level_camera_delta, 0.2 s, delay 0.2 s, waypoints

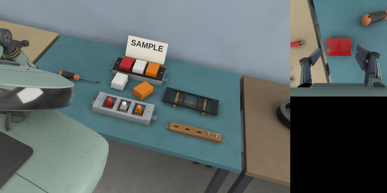R -466 831 955, 15 94 31, 89 0 -45, 97. Base. Camera 894, 7 70 71, 100 -10 0

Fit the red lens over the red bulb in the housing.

R505530510499498500500 B500500500
